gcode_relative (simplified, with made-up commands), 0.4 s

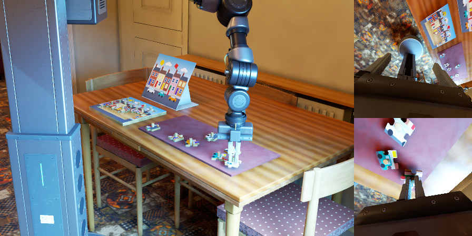R -112 -626 815, 0 0 -100, -7 -100 0, 10. L 316 27 1257, 0 0 -100, 0 -100 0, 110. Base. Camera -1392 -494 1420, 94 4 -34, 5 -100 1

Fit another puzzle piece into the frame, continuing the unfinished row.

T1 G91 G1 X21.8 Y33.9 Z20.2 A0.0 B0.3 C4.2 S0.0
